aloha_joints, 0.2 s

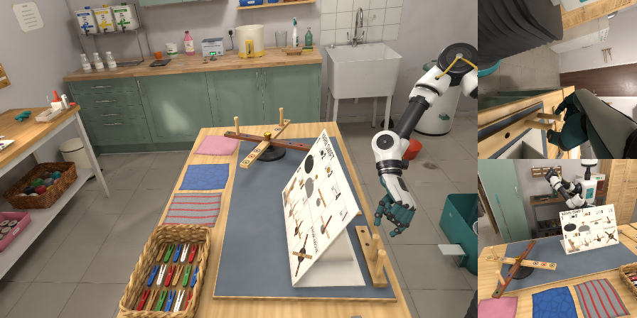R joints -24 130 120 9 34 18, 439 -172 139, 51 26 -82, -46 89 -1, 20, tips 16 23 124, 15 71 126, 6 43 74, -10 40 66, -21 39 59. Torso joints 277. Base. Camera 802 446 770, 1 -86 -51, -99 5 -10
[-0.424, 2.270, 2.093, 0.153, 0.596, 0.316, 0.20, 0.016, 0.023, 0.124, 0.015, 0.071, 0.126, 0.006, 0.043, 0.074, -0.010, 0.040, 0.066, -0.021, 0.039, 0.059, 0.277, 0.000, 0.000, 0.000]

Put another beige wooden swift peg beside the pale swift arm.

[-0.481, 2.328, 2.090, 0.299, 0.579, 0.179, 0.21, 0.015, 0.023, 0.124, 0.015, 0.072, 0.125, 0.006, 0.044, 0.074, -0.010, 0.040, 0.065, -0.021, 0.039, 0.060, 0.277, 0.000, 0.000, 0.000]
